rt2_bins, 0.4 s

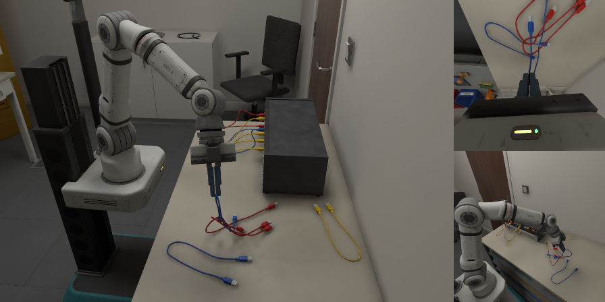R 486 -354 197, 13 -47 -87, 96 27 0, 2. Base. Camera 629 -1067 745, -13 85 -51, 99 15 -1

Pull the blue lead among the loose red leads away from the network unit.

0 131 117 133 194 145 122 254 128 128 128
